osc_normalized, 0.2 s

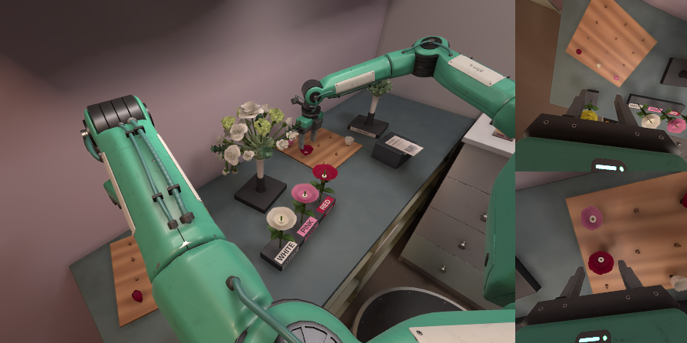R 691 -278 74, 0 1 -100, -21 -98 -1, 64. L 708 385 284, 1 -1 -100, -7 -100 1, 53. Base. Camera 349 553 687, 44 -62 -65, -83 -56 -3

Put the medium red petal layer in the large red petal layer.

[-0.006, -0.002, -0.093, -0.008, -0.017, 0.000, -0.17, 0.000, 0.000, 0.000, 0.000, 0.000, 0.000, 0.04, 0.000, 0.000, 0.000]
